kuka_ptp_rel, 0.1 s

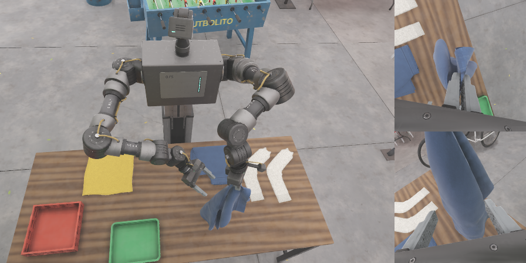R joints 89 19 -104 109 -24 -29 105, 554 78 1190, 44 69 -57, 84 -54 1, 80. L joints 125 9 -124 84 -72 22 38, 617 177 1308, 21 17 -96, 84 -53 9, 5. Torso joints 942. Base. Camera 978 -104 2239, -56 13 -82, 12 99 8

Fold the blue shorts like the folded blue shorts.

L: GRIP(2.2)
